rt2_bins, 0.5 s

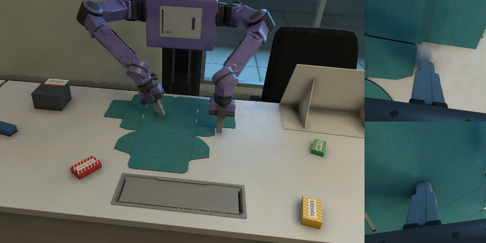R 531 -33 755, 4 46 -89, 1 89 46, 0. L 620 204 761, 1 0 -100, 2 100 0, 0. Base. Camera 1692 118 1483, -84 -5 -55, -8 100 4

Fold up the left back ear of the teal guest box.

0 128 128 128 128 128 128 255 128 123 119 127 129 128 255 128 128 128
